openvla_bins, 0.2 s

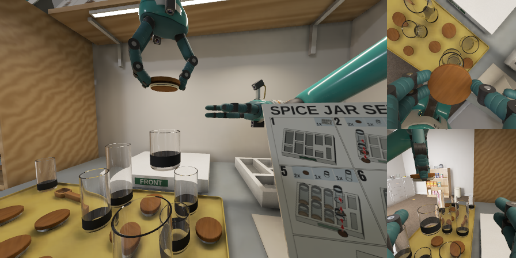R 62 -50 338, -99 0 -14, -14 -7 99, 120, tips 0 -69 145, 12 68 146, -12 67 147. L -55 -94 249, -1 100 7, 90 -2 43, 51, tips 0 33 145, 12 -34 146, -12 -35 146. Base. Camera 236, 0 -100 -8

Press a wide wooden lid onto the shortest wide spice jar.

128 128 128 128 128 128 243 128 128 128 128 128 128 128 128 128 148 99 151 128 128 128 73 128 128 128 128 128 128 128 128 128 128 128 128
